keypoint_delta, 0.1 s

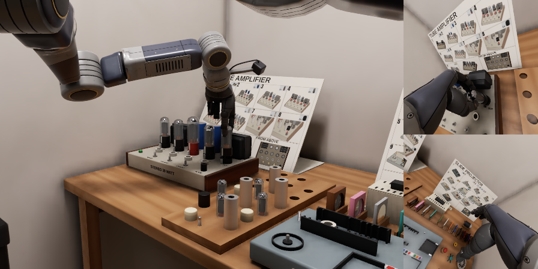R 402 10 485, 0 100 0, 69 0 73, 96, tips 15 -12 123, 21 106 124, 4 106 125, -13 107 122, -28 104 102. L 65 204 978, 0 100 1, -20 1 -98, 22, tips 15 -27 124, 24 -65 125, 6 -64 125, -10 -43 56, -22 -42 51. Base. Camera 342, 0 22 98, 100 0 0

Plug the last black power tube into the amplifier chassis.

R500500500500500500500500500 L500505500503499515497499483t502471489i498515495m499514493r500500501l501501500 B500500500
